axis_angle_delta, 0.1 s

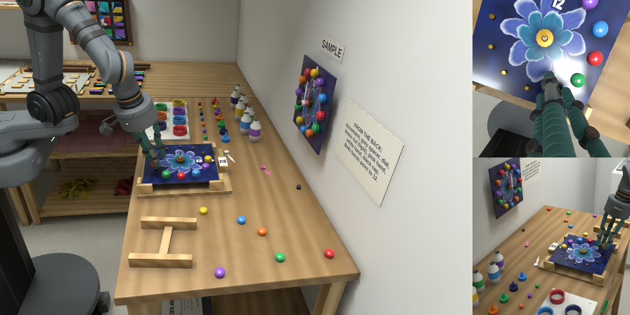R 488 -46 73, 25 16 -96, 88 -44 15, 27. Camera 551 -884 591, 18 83 -52, 98 -17 6

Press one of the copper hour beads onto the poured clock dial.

position: 0.0 -0.1 -0.8; gripper: 1.9
